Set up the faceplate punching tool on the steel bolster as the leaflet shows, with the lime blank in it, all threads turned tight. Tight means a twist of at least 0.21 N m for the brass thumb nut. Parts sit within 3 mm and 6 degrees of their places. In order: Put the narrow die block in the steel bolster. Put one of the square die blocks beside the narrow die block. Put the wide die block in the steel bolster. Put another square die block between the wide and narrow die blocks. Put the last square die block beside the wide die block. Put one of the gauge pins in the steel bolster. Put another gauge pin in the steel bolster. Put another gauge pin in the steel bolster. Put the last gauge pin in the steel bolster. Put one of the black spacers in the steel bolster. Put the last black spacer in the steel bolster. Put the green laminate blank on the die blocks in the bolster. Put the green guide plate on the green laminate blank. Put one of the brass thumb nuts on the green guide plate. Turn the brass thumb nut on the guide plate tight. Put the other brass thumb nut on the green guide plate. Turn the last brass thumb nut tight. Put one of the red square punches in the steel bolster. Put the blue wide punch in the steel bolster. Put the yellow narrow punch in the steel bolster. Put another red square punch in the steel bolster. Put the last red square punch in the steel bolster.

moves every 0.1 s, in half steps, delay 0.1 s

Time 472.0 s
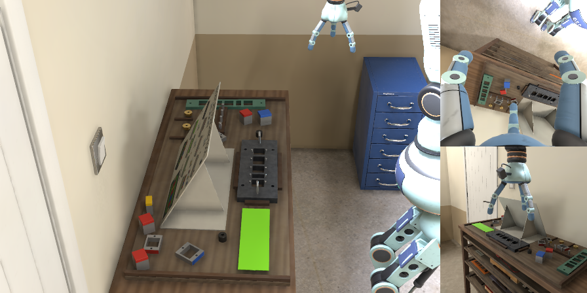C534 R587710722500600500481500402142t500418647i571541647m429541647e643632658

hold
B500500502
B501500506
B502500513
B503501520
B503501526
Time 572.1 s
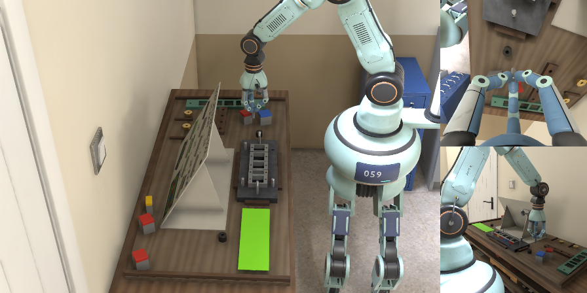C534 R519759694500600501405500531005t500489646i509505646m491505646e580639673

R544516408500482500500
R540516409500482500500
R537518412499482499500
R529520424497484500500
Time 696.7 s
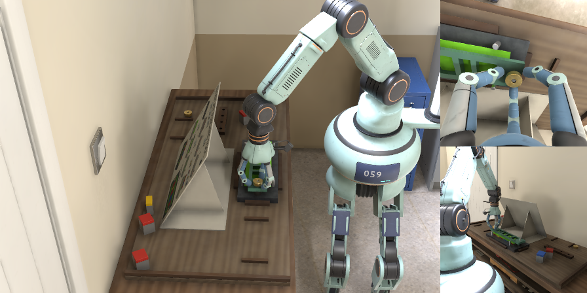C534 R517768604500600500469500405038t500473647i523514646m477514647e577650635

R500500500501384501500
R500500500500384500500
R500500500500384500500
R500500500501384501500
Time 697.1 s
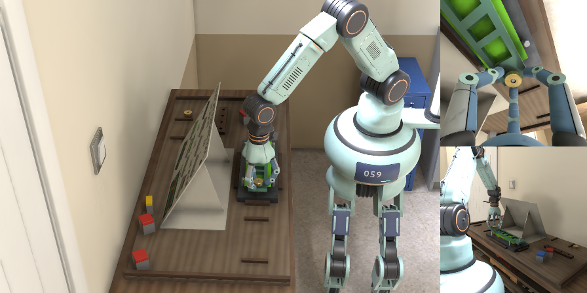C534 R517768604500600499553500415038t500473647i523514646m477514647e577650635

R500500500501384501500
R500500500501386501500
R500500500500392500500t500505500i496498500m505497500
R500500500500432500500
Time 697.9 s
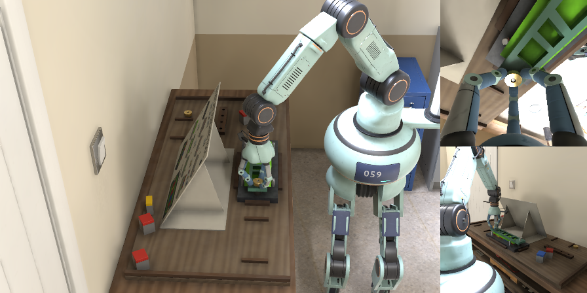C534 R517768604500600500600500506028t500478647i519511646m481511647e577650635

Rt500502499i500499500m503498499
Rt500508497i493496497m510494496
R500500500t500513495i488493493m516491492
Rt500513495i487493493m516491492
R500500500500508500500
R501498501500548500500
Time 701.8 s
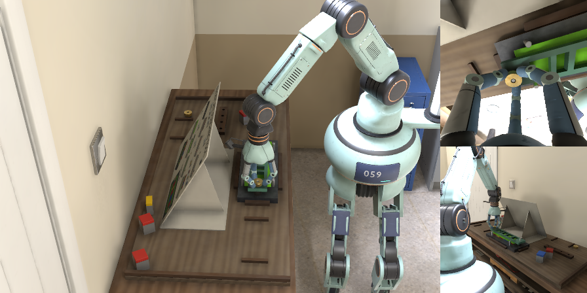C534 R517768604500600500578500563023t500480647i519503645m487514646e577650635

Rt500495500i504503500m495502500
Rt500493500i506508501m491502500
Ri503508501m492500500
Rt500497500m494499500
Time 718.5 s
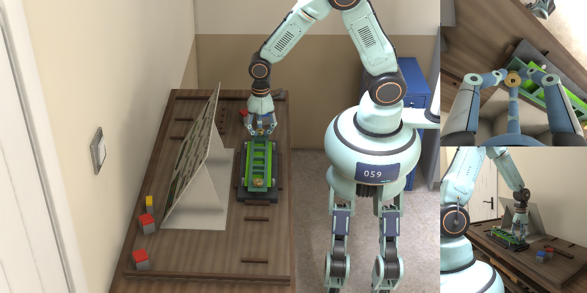C534 R523767672501600502494503400022t500480646i516508646m483509645e580640662

R500504500500620503500t500515493i485489492m514489492
R500504500500620503500
R501504501500618503500
R501504501500618503500
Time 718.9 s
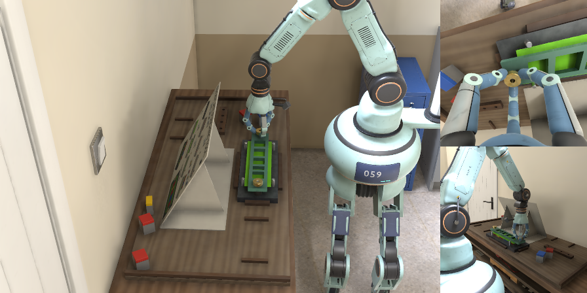C534 R523767672501600502426502433023t500480646i516508646m483509645e580640663

R503504500499620501500
R503504500499620501500
R503504500499620501500
R503504500500620503500
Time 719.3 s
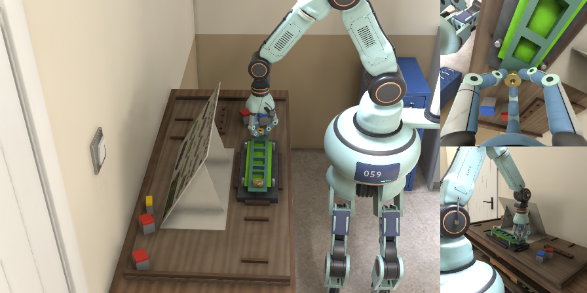C534 R523767672501600501403500526023t500480646i516509646m483510645e580640663

R504504498501620501500t500515493m514487492
R503504497500620500500
R503504497499620501500
R503504497499618501500
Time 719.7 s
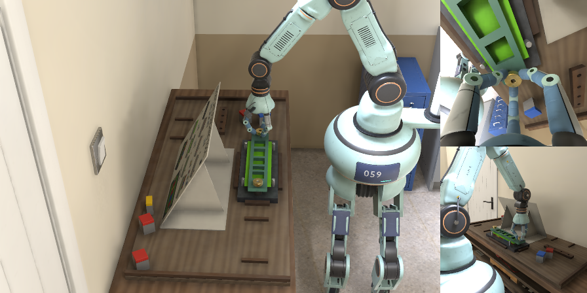C534 R523767673500600501459499591023t500481645i516509646m483510646e580640663

R503504497499618501500
R503504497500620500500
R503504497499618499500
R501504496497620500500
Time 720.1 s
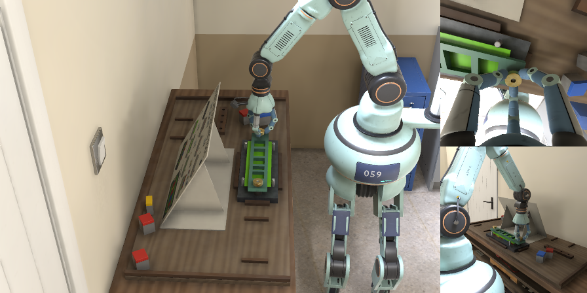C534 R523767673500600501545499590023t500481645i517509646m483510646e580640663

R501504496499620501500
R500504497500620500500
R500504497499612499500
R500504497497570500500
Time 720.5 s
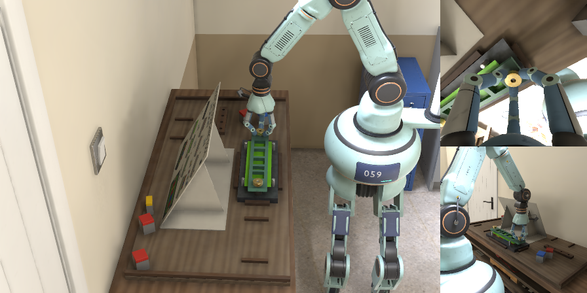C534 R523767673500600500595500533023t500480646i517509646m483510646e580640663

R500504497500526500500
hold
hold
Rt500511495i487492494m510491494
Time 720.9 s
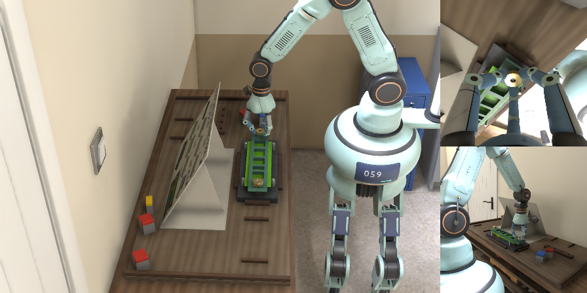C534 R523767673500600500600500502023t500480646i517509646m483510646e580640663

Rt500504498i496497498m503496498
Rt500499500i501500500m499500500
Rt500497500i503502500m497501500
Rt500495500i504502500m496502500
hold
Rt500499500
Rt500499500i502502500m498501500
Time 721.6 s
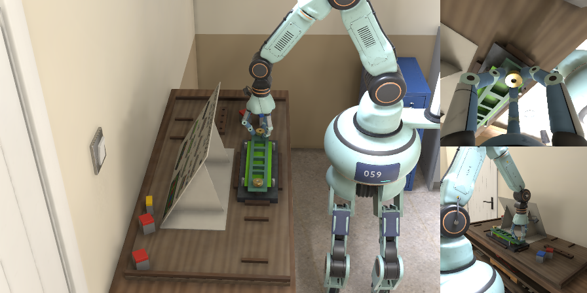C534 R523768672500600500600500502032t500475646i521511646m480512646e580640663

R500500500500492500500m498501501
R500500500500454500500t500499501i501502500m498501501
R500500500500412500500t500499501
R500500500500390500500
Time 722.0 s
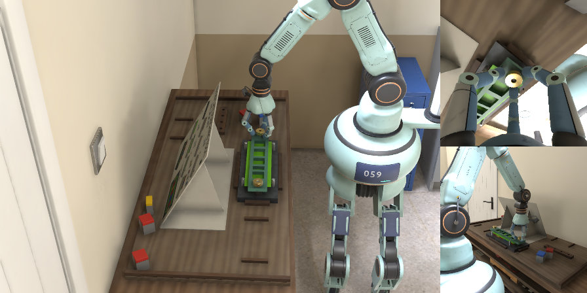C534 R523768672500600500599500516036t500474646i523512647m478513646e580640663

R500500500500388500500
R500500500500388500500
R500500500500388500500
R500500500500388500500
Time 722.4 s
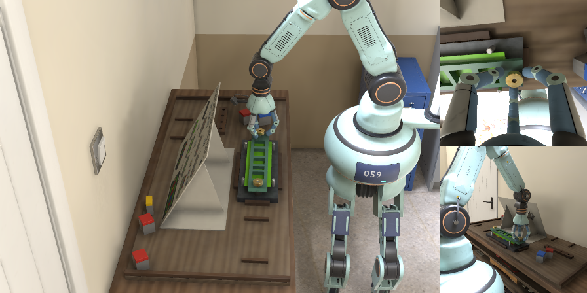C534 R523768672500600500554500584037t500473647i523513647m477513646e580640663

R500500500500388500500
R500500500501386501500
R500500500501386501500
R500500500500388500500
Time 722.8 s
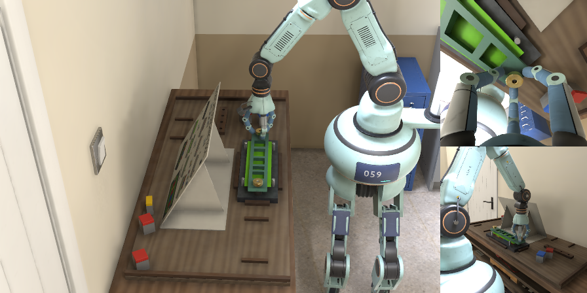C534 R523768672500600500473500596037t500473647i523513647m477513646e580640663

R500500500500388500500
R500500500500388500500
R500500500501388499500
R500500500501388499500
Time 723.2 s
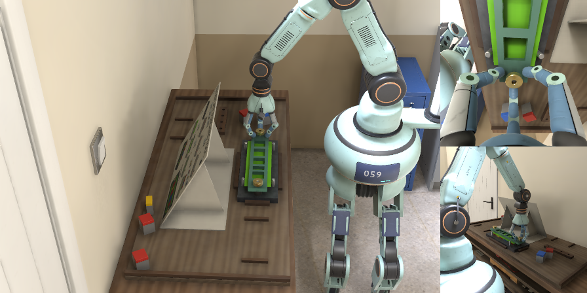C534 R523768672500600500410500544037t500473647i523513647m477513646e580640663

R500500500500386500500
R500500500500386500500
R500500500501388501500
R500500500501388501500
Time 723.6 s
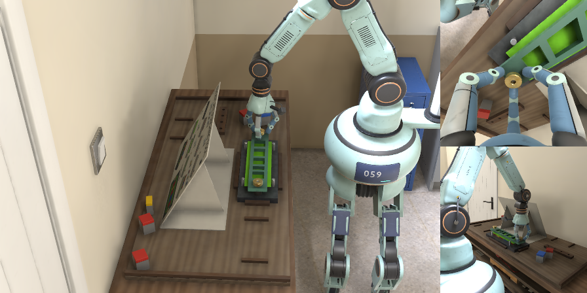C534 R523768672500600500408500462037t500473647i523513647m477513646e580640663

R500500500500388500500
R500500500501386499500
R500500500503388500500
R500500500500388500500
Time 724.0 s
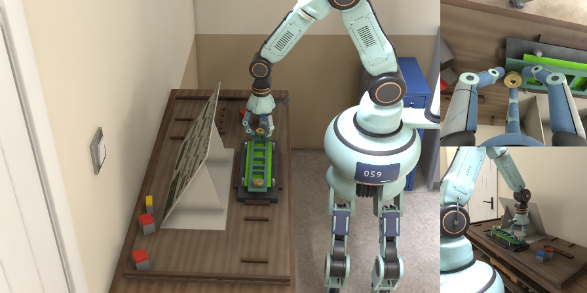C534 R523768672500600500467500406037t500473647i523513647m477513646e580640663

R500500500500388500500
R500500500500388500500
R500500500501394501500t500505500i496498500m504498500
R500500500501434501500
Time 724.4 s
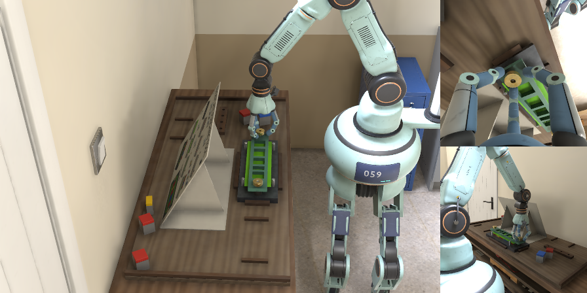C534 R523768672500600500549500413037t500473647i523513647m477513646e580640663

Rt500505500i496498500m504498500
Rt500505500i496498500m504497500
Rt500501500i496498500m504497500
Ri496498500m504497500
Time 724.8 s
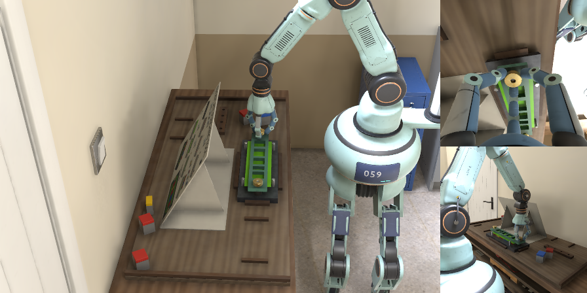C534 R523768672500600500572500431027t500478647i519511647m482511647e580640663

Rt500505498i496498498m504498498
Rt500512495i490494494m511494494
Rt500517492i483490490m517490490
Rt500517492i482489489m518489489
R500500500500508500500i483489490
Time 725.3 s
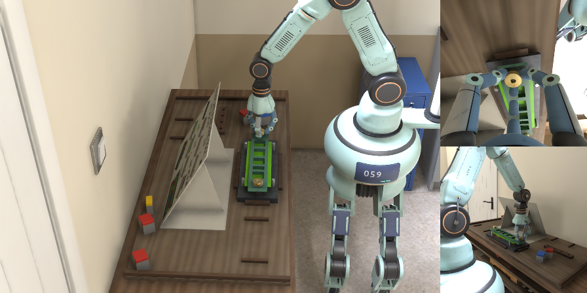C534 R523768672500600500572500431023t500479647i517510646m484510646e580640663

R500498500499546499500
R500498500499588499500
R500500500500608500500
R500498500500612500500
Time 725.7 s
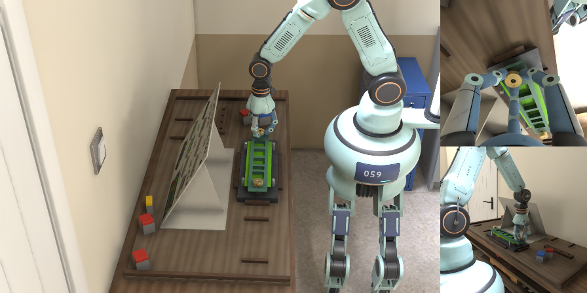C534 R523768672500600500545500410022t500480646i516510646m484510646e580640663

R501498499500614500500
R501500499499614501500
R503500500497612500500m516488490
R503498500499612499500
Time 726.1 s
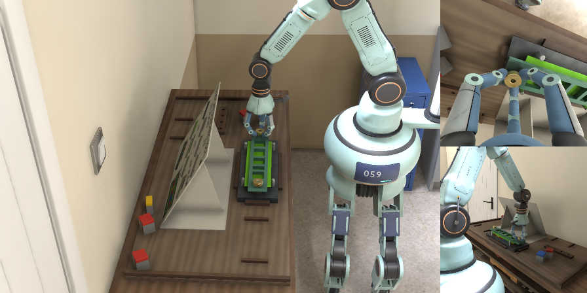C534 R523768672500600500463500407022t500480646i516510646m484510646e580640663

R501498499499612499500
R501500499500614500500
R501500499500614500500
R503498497499612501500
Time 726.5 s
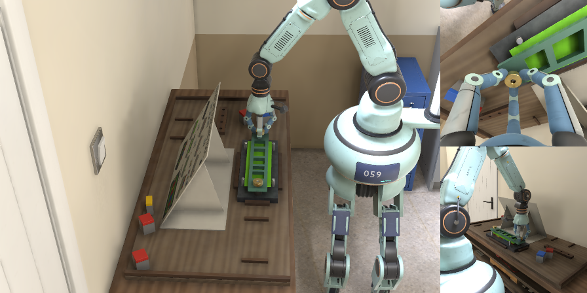C534 R523768672500600500406500467022t500480646i516510646m484510646e580640663

R501498499499612501500i485488491
R501500499497612500500
R503500497499612499500
R503498497500614500500
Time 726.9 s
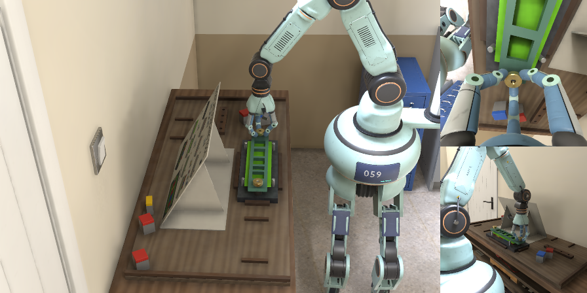C534 R523768673500600500412500548022t500481646i516511646m484510646e580640663

R500500497500612500500t500515493i484486490m517486489
R500500497499612501500
R500498497499614501500
R500500497500612500500
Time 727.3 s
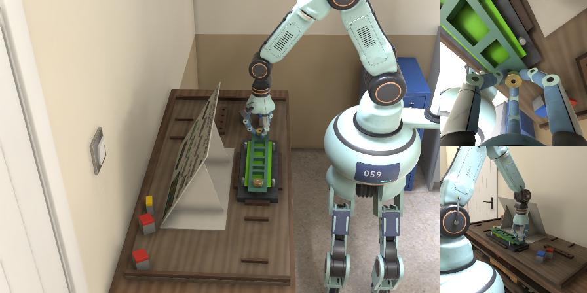C534 R523768673500600500468500595022t500481646i516511646m484510646e580640663

R500500497500612500500
R500498497499612501500
R500500497499612501500
R500500497500612500500
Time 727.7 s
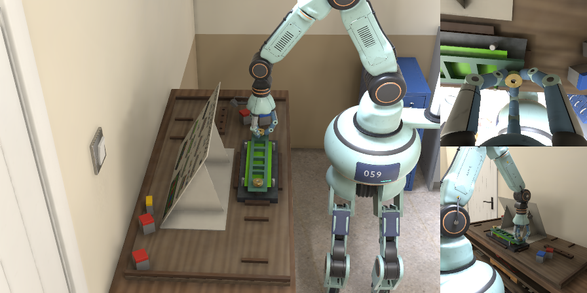C534 R523768673500600500559500581022t500481646i517510646m484510646e580640663

R500500497499612499500
R499500499499606501500
R499498499500566500500m515486490
R499498499500524500500
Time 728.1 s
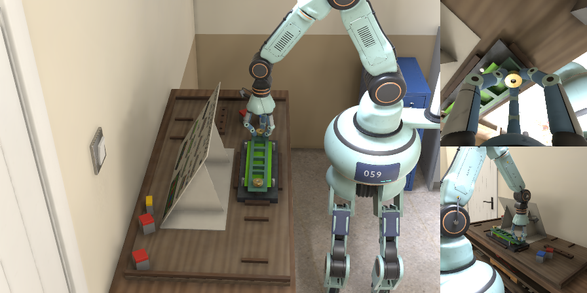C534 R523768672500600500598500521022t500480646i517509646m485510646e580640663

R499500499
hold
Rt500512495i487491493m512490493
Rt500504499i495497498m504496498
Rt500499500i501500500m499501500
Rt500497500i503501500m497501500
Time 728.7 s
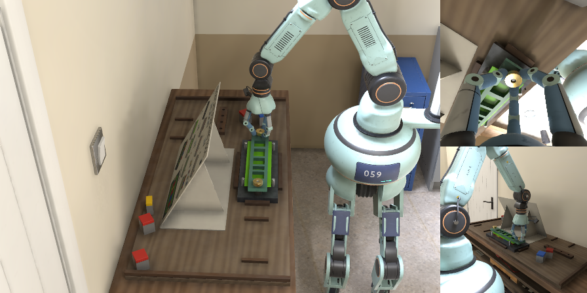C534 R523768672500600500600500502024t500479647i518510647m484510646e580640663

Rt500495500i504502500m496502500
Rt500494500i505503500m494502500
Rt500496500
hold
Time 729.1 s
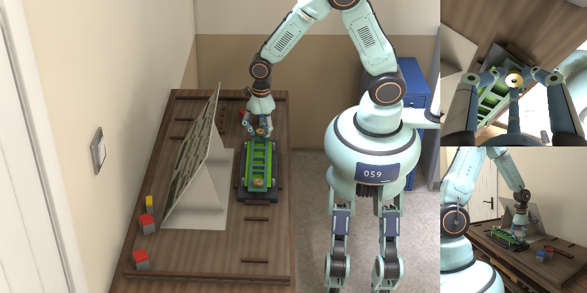C534 R523768672500600500600500502035t500474647i522513647m479513646e580640663

R500500500500492500500
R500500500500454500500
R500500500500412500500
R500500500500392500500
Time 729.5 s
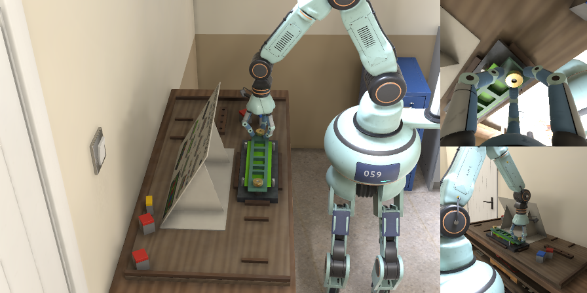C534 R523768672500600500597500526038t500473647i524514647m477513646e580640663

R500500500500388500500
R500500500501386501500
R500500500501388501500
R500500500501390499500
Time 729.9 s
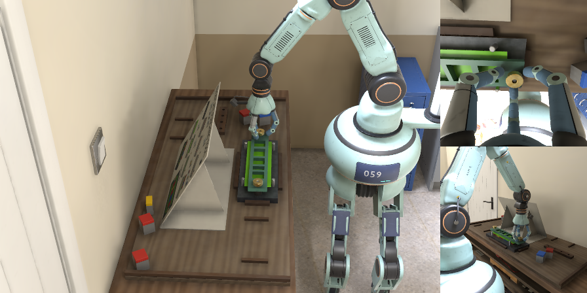C534 R523768672500600500545500589038t500473647i524514647m477513646e580640663

R500500500501388499500
R500500500500388500500
R500500500500386500500
R500500500500386500500
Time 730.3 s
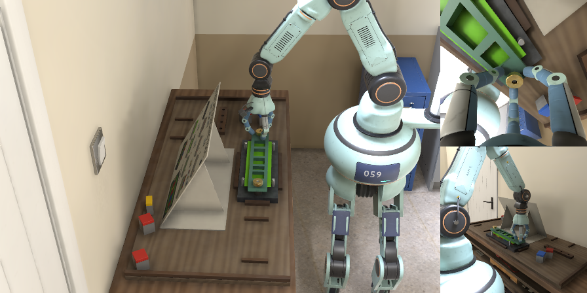C534 R523768672500600500464500593038t500473647i524514647m477513646e580640663

R500500500500386500500
R500500500500390500500
R500500500500388500500
R500500500501388501500
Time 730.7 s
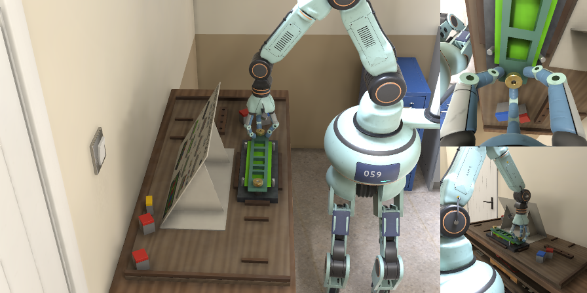C534 R523768672500600500406500534038t500473647i524514647m477513646e580640663

R500500500501388501500
R500500500501388499500
R500500500501388499500
R500500500500388500500
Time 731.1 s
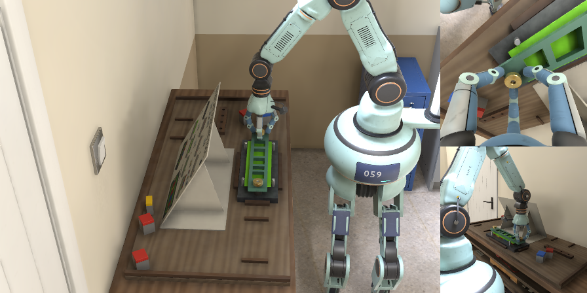C534 R523768672500600500412500452038t500473647i524514647m477513646e580640663

R500500500500386500500
R500500500501388501500
R500500500501388501500
R500500500500388500500
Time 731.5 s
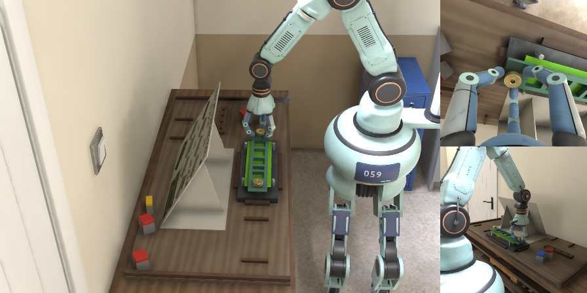C534 R523768672500600500467500405038t500473647i524514647m477513646e580640663

R500500500501388499500
R500500500503386500500
R500500500501396501500t500506500i495497500m503498501
R500500500500436500500
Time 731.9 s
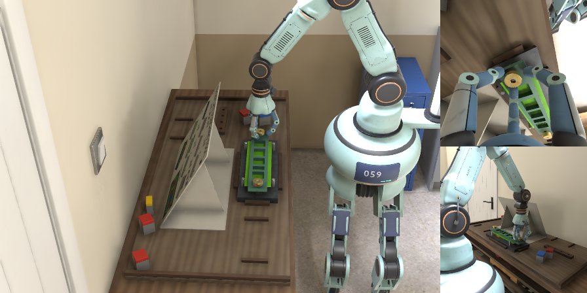C534 R523768672500600500550500413038t500473647i524514647m477513646e580640663

Rt500506500m504497500
R500500500500496500500t500506500i495497500m505497500
Rt500501500i495497500m505497500
Rt500500499i498499500m505497500
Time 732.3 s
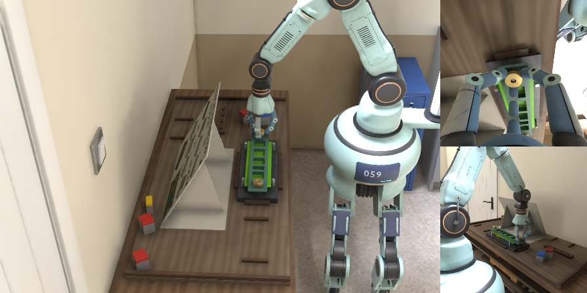C534 R523768672500600500572500431026t500479648i519511647m482510647e580640663

Rt500506498i496498498m504498498
Rt500513495i489494494m511494494
Rt500518493i482490490m517490490
Rt500518492i480488489m519489489
R500500500500508500500i481488489m518488489
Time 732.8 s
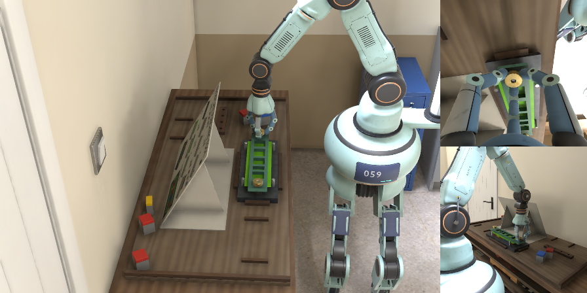C534 R523768672500600500572500431023t500480647i517510647m484510647e580640663

R500498500500548500500
R500498500500590500500i482488489
R501500499499608501500
R501500499497612500500
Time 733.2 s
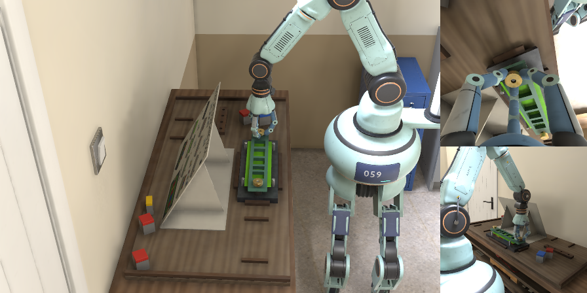C534 R523768672500600500544500410022t500480647i517510646m484510647e580640663

R501498499499614499500
R501500499499614499500
R501500499500612500500
R503498500500612500500
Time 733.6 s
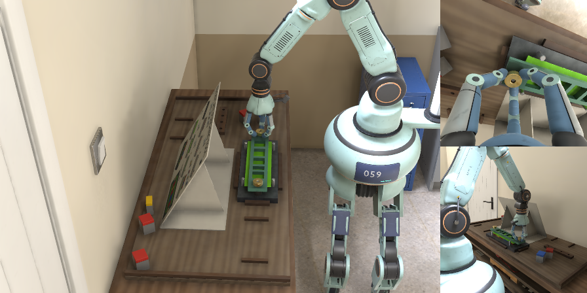C534 R523768672500600500463500407022t500480647i516510646m484510646e580640663

R501500499497612500500
R501500499497612500500
R503498497500614500500
R503500497500612500500i483487490m517487489
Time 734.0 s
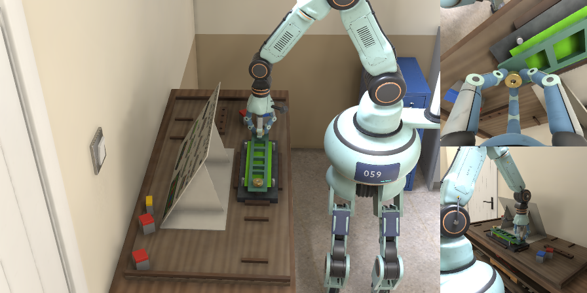C534 R523768673500600500406500466022t500480647i516510646m484510647e579640663

R501500499497614500500
R501498499497612500500
R501500496500612500500
R501500496500614500500
